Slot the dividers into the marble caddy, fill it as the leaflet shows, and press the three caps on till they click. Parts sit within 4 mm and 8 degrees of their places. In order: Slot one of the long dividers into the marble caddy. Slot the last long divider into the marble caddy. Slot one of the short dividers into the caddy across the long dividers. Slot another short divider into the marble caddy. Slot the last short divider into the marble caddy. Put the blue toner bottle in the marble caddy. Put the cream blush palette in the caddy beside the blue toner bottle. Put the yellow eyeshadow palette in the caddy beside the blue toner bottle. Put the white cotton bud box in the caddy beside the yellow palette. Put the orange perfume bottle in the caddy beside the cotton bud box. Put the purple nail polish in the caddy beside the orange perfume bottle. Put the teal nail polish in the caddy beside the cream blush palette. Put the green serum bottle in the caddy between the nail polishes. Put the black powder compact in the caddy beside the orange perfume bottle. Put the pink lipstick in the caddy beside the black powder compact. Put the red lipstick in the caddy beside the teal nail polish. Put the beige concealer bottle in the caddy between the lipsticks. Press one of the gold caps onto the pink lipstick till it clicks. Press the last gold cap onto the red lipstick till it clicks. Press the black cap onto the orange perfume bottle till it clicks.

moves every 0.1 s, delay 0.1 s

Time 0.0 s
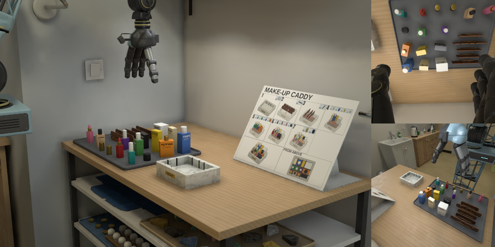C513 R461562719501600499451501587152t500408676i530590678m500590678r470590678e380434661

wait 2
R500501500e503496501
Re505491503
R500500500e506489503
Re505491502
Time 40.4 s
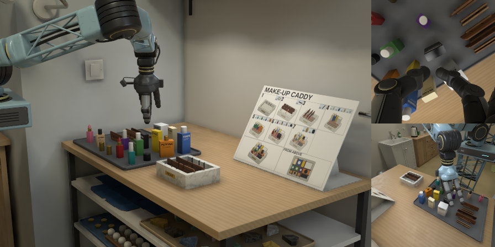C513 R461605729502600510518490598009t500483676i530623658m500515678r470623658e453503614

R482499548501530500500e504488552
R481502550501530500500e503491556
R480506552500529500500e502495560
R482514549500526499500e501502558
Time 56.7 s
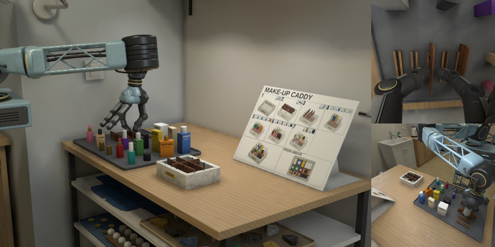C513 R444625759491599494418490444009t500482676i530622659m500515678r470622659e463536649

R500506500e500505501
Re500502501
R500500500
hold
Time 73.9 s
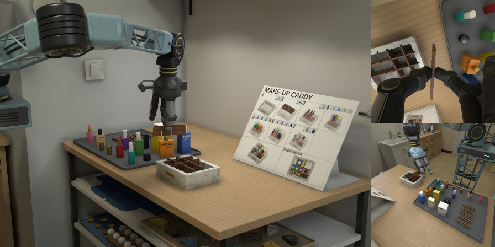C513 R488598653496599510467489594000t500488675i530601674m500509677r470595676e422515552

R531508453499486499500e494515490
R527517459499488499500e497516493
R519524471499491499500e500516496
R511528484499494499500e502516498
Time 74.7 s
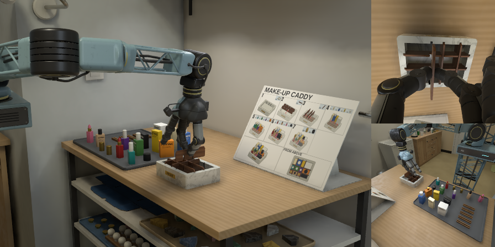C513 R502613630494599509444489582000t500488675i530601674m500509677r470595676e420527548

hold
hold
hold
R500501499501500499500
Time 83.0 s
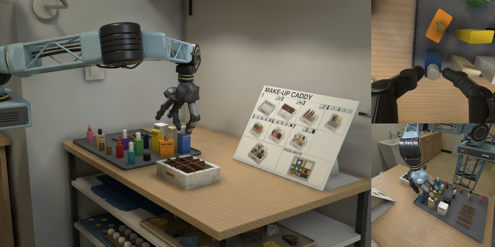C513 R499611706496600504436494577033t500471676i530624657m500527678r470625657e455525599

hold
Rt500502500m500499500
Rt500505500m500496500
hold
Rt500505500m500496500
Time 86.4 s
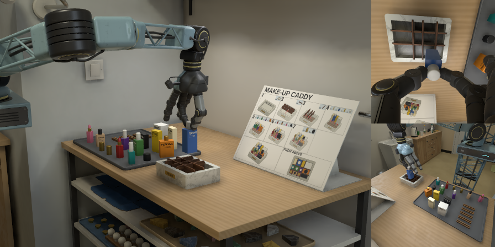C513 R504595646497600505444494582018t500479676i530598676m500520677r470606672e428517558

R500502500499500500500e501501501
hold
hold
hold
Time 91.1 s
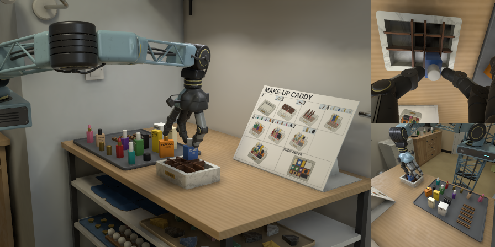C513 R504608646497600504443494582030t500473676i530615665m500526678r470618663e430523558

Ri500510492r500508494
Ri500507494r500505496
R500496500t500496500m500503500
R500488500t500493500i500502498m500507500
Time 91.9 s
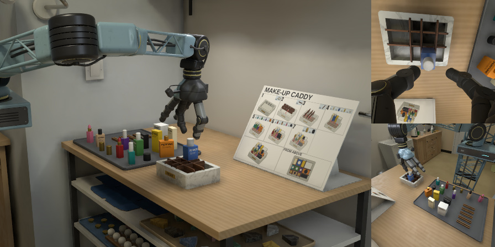C513 R503598652496600505444494582049t500463676i530624657m500535678r470624657e431518561

R488493556501503505500e525498533
R488498562501503506500e528501538
R487499563502503507500e527504539
R486501563502504507500e526508540
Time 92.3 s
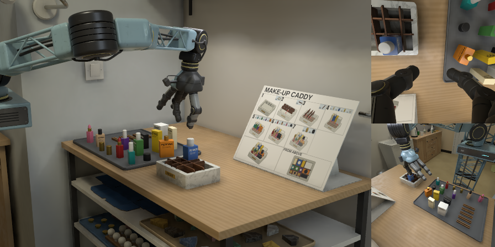C513 R498596678488599507448488585051t500462676i530624657m500536678r470624657e443517577

R487502562502504507500e524509541
R487502562503503506500e522509541
R487505560503503506500e520510541
R488509556502503505500e518513540
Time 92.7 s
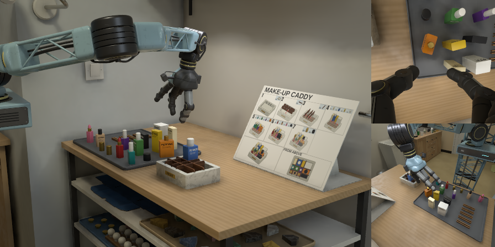C513 R492597705479597511455480587051t500462676i530624657m500536678r470624657e453521596

R490515548502502504500e515517534
R492520535502502503500
R495521522
R498518511502501501500
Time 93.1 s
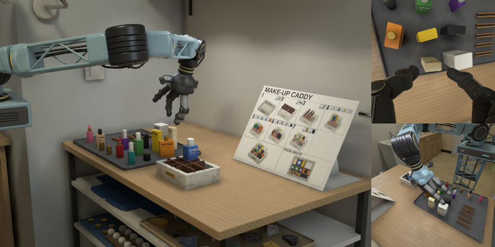C513 R489605722474596513458477588051t500462676i530624657m500536678r470624657e458527608

R499513503
R500506499
hold
hold
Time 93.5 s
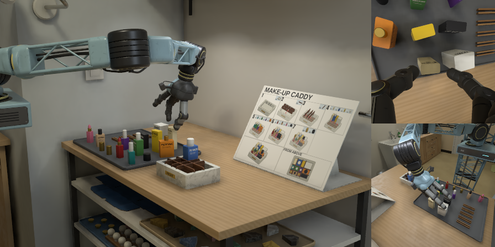C513 R488609723473595514459475588051t500462676i530624657m500536678r470624657e459529608

R500500500
R500501500
R499504500
R499508500500499500500e501506501
R500513500e501510500
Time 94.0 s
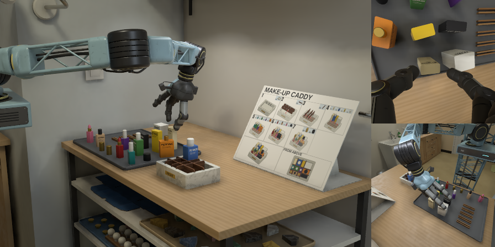C513 R488610723474595514459475588051t500462676i530624657m500536678r470624657e459531608

R500515500e501510500
R500515500e501507501
R500513500e501507501
R500509500
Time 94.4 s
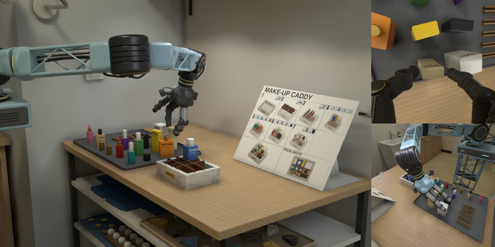C513 R488616723473595514458475587051t500462676i530624657m500536678r470624657e459534609

R500504500
hold
hold
Rt500504500m500497500
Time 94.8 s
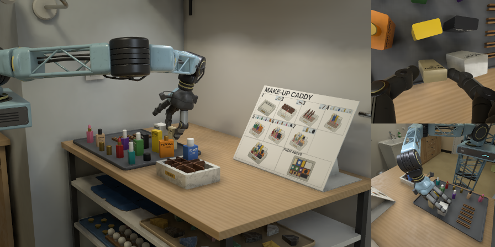C513 R488618723473595514458475587051t500462676i530624657m500536678r470624657e459535609

Rt500505500m500496500
Rt500505500m500496500
Rt500505500m500496500
Rt500505500m500496501
Rt500501500m500496500
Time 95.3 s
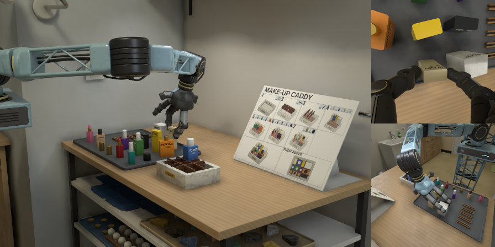C513 R488618723473595514458475587042t500467676i530624657m500532678r470624657e459535609

Rt500504499i500499501m500495499
Rt500508497i500494505m500487496r500496503
Rt500514496i500493506m500481494r500492507
Rt500513496i500492506r500492507
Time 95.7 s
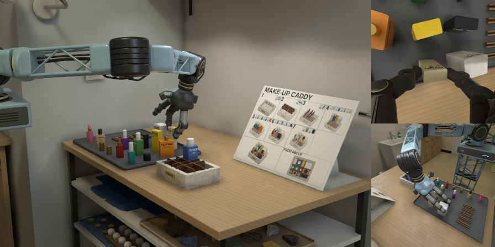C513 R488618723473595514458475587038t500468676i530622659m500530678r470622659e459535609

Rt500514496i500492506m500481494r500492506
Ri500492506r500492506
Ri500492505r500493505
Ri500492505r500492505
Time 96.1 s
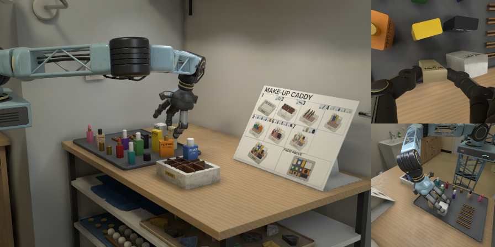C513 R488618723473595514458475587037t500469676i530611667m500529677r470612668e459535609

Ri500492505r500493504
R500497500i500492505r500494503
R500489500i500492505r500494503
R500479498500502500500i500492504r500494503
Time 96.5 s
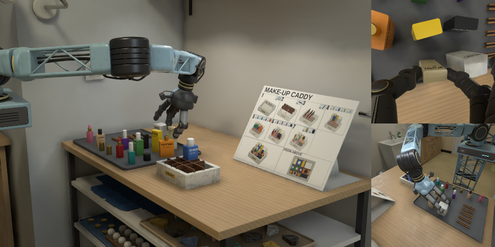C513 R488616723473595514458475587037t500469676i530602673m500529677r470603672e459534609

R500471494500507500500r500493503e496484491
R502468483500514500500e491482477
R505468467500521500500i500497501r500495502e484478461
R507473454500527500500e477477449
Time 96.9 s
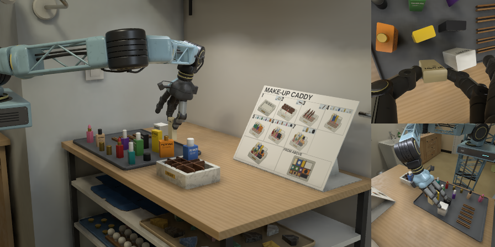C513 R489603715477596519476476594037t500469676i530596676m500529677r470596675e455525598

R508482446500532501500e471479443
R509491443500535501500e466480442
R509496441500537501500e463481445
R508497441500538501500e460479449
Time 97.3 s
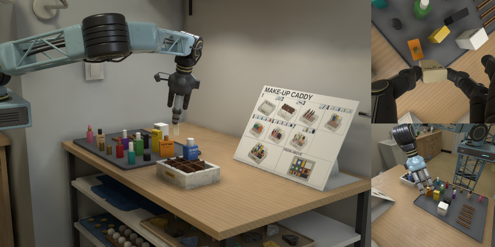C513 R493598691490595528527475593037t500469676i530594676m500529677r470595676e440516574

R508499440500538500500e459478455
R509499442500535500500e460478461
R508501446500530500500e464481469
R508504452499524500500e470486476
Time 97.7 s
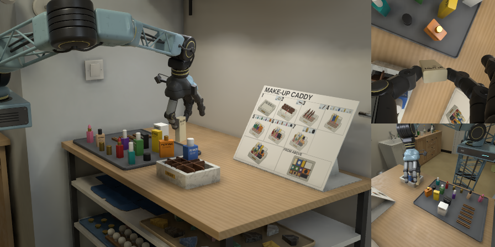C513 R497597669504595530567475570037t500469676i530594676m500529677r470595676e423506557

R506506461499518500500e478492483
R505508472500512500500
R503511484500506500500
R501510494499503500500
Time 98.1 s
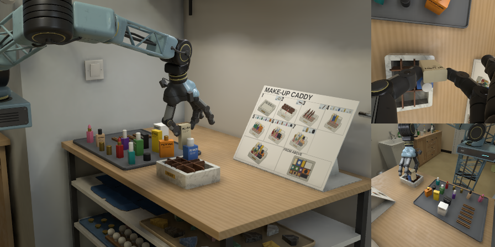C513 R499600653511595529582475552037t500469676i530594676m500529677r470595676e416505551

R500505499499501500500
hold
hold
hold
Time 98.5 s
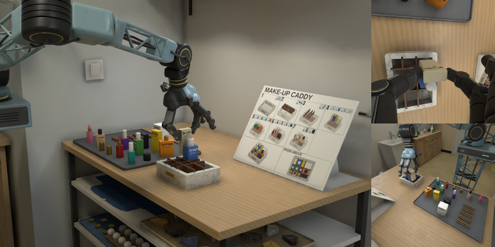C513 R499603653511595528583476551037t500469676i530594676m500529677r470595676e416505551

hold
R499501500500500501500
R498503500499500501500
R499504500
R500504500
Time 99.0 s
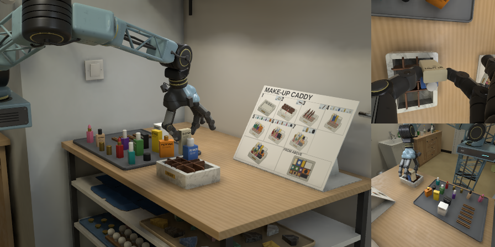C513 R499604652510596527583477551037t500469676i530594676m500529677r470595676e417505552

R500505500
R500505500
R500504500
R500504500e501506498
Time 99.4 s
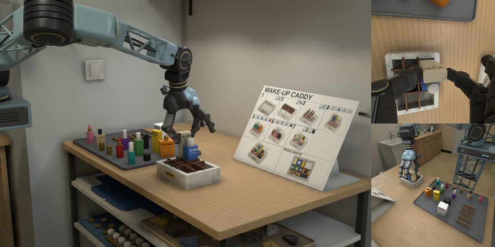C513 R499606652510596527583477551037t500469676i530594676m500529677r470595676e417506552

R500505500
R499506500
R499505501
R500505501
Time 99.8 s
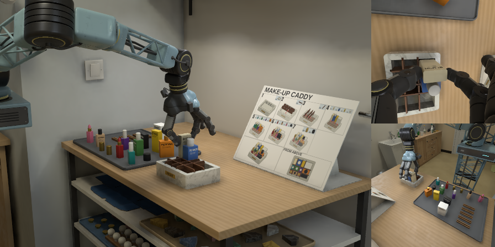C513 R499608652510596527583477551037t500469676i530594676m500529677r470595676e418507551

R500505500
R500505499
R500504500
R500504500
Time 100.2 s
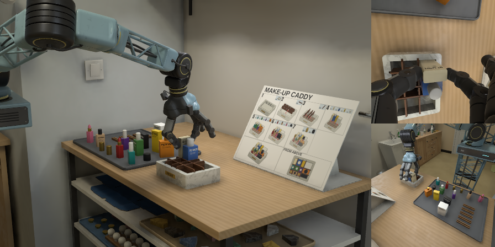C513 R499611652510596527583477551037t500469676i530594676m500529677r470595676e418508552

R500504500
R500505500
R500505500
R500505500
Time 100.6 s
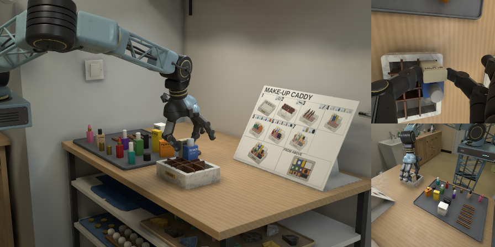C513 R499613652510596527583477551037t500469676i530594676m500529677r470595676e419509552

R499504500
R500504500
R500502500e500505498
Re500505498
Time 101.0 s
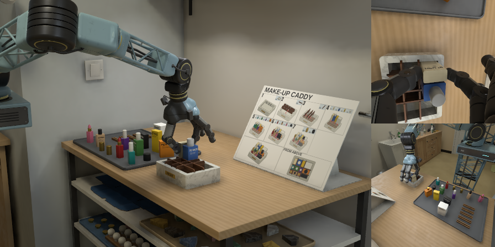C513 R499614652510596527583477551037t500469676i530594676m500529677r470595676e419510552

R500500500e500497501
hold
hold
hold
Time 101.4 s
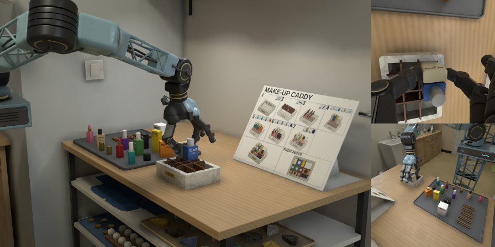C513 R499614653510596527583477551037t500469676i530594676m500529677r470595676e419510552

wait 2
Rt500507499m500491498
Rt500501500m500499500
Rt500499500m500501500
hold
Rt500499500m500500499
Rt500499500m500501500
Rt500496500m500503500
hold
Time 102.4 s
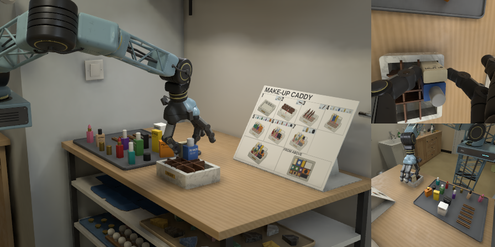C513 R499614652510596527583477551043t500466676i530594676m500532678r470595676e419510552

hold
Ri500514493r500514493
Ri500520489r500517491
Ri500522487r500517490
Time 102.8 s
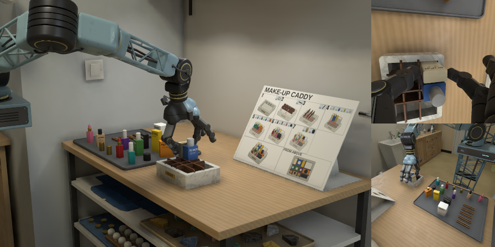C513 R499614652510596527583477551047t500463676i530605671m500534678r470605671e419510552

Ri500516489r500516489
Ri500512491r500514490
Rr500511492
R500496500t500498500i500505496m500502501
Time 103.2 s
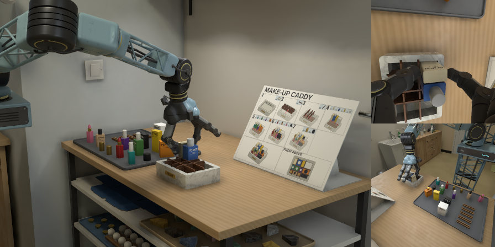C513 R499614652510596527583477551048t500463676i530623658m500534678r470624658e419510552

R500488500r500502498
R499477502500498500500
R498468504499494500500r500503498e496488502
R493467515498485501500e504492507
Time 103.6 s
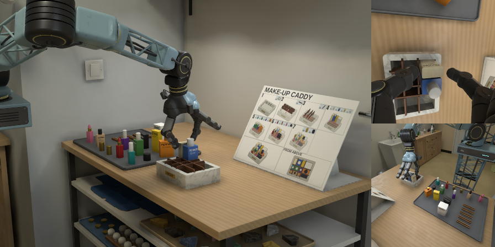C513 R499605653510596527581477554051t500462676i530624658m500536678r470622659e417505552

R486472532496473501500r500502498e517496518
R482482545495465500500r500501499e528501528
R480494550494460500500e534505534
R480501548494458499500e535508536
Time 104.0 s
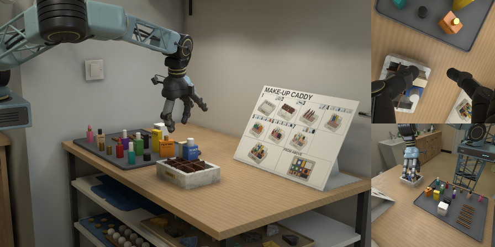C513 R491597670498598521545482587051t500462676i530624658m500536678r470625657e428505563

R480505546494458498500e533509537
R480507545495459496500e531509539
R480507545496459496500e528507539
R480508546496460495500e526507540
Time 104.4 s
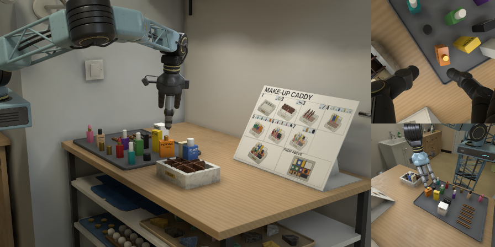C513 R483600689493599510483489598051t500462676i530623658m500536678r470625657e441509579

R479510546497461495500e524507541
R480511543498467496500e521508538
R484512536499475496500e516507531
R489513525500483497500e511508521
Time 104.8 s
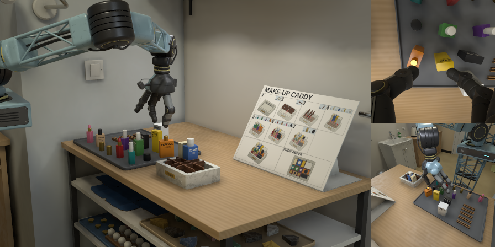C513 R475604708496600503437496578051t500462676i530623658m500536678r470625657e451512596

R493513514501491499500
R496510506501496500500
hold
hold
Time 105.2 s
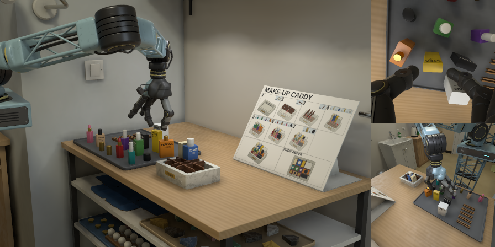C513 R473609712497600503430496571051t500462676i530623658m500536678r470625657e453514599

hold
R500500500
R500502501
R500504501500499499500
R500508500
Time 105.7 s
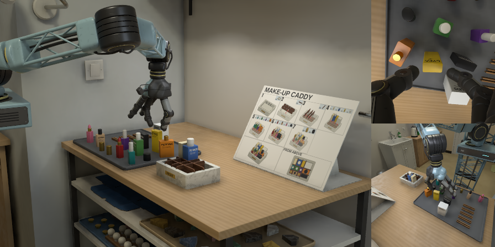C513 R473609712497600503430496571051t500462676i530623658m500536678r470625657e453515599

R500513500500500500500
R500516500e503511501
R500515500e503511501
R500511500e502507501
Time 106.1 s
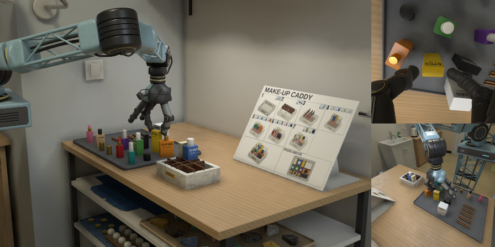C513 R473615712497600503430496571051t500462676i530623658m500536678r470625657e454518599

R500508501e501503500
R500505500e501504501
Re500502499
hold
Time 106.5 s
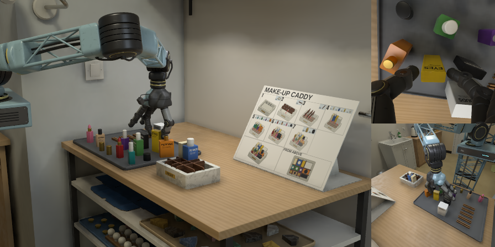C513 R473618712497600503430496571051t500462676i530623658m500536678r470625657e454520600

hold
hold
Rt500504500m500496500
Rt500505500m500494500
Rt500505500
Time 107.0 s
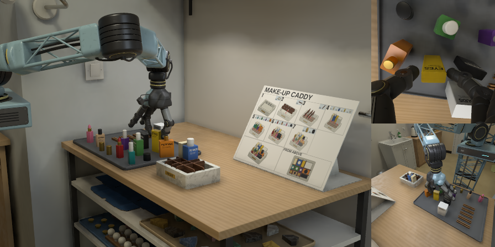C513 R473618712497600503430496571044t500465676i530623658m500532678r470625657e454520600

Rt500505500m500494500
Rt500505500m500494500
Rt500505500m500494500
Rt500503499m500495498
Rt500507498i500498501m500488496r500495504
